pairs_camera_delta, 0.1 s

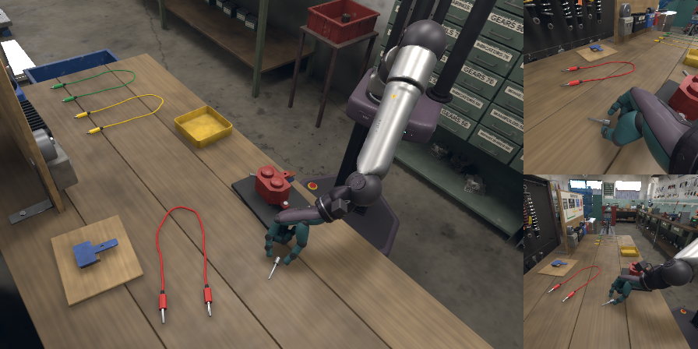R 39 180 843, -33 93 19, -90 -36 24, 14, tips 15 27 124, 15 68 126, 7 44 70, -10 41 65, -22 40 57. Base. Camera 741, 9 -70 -71

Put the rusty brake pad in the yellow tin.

position x=+3 y=-19 z=-15 rotation rx=+1.6 ry=+2.9 rz=+0.7 thumb thumb_x=+0 thumb_y=-1 thumb_z=+0 index index_x=+0 index_y=+0 index_z=+0 middle middle_x=+0 middle_y=+0 middle_z=+2 ring ring_x=+0 ring_y=+0 ring_z=+2 little little_x=+0 little_y=+0 little_z=+2
